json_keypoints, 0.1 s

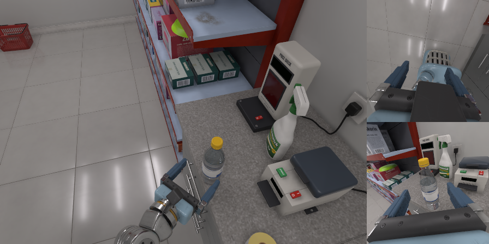R 202 -494 1027, 60 -78 -19, -79 -61 0, 94. L 424 203 948, 0 0 -100, 0 -100 0, 94. Camera -39 -393 1552, 62 -16 -76, -26 -96 -1
{"right": {"points": [130.5, -400.7, 1050.0, 247.5, -459.6, 1027.7, 157.0, -528.9, 1027.2]}, "left": {"points": [424.3, 202.9, 1068.2, 424.1, 145.9, 948.2, 424.1, 259.9, 948.2]}}

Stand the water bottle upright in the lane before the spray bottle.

{"right": {"points": [149.9, -417.5, 1039.0, 264.6, -480.0, 1014.8, 171.7, -546.1, 1013.9]}, "left": {"points": [424.3, 202.7, 1068.2, 424.2, 145.7, 948.2, 424.2, 259.7, 948.2]}}
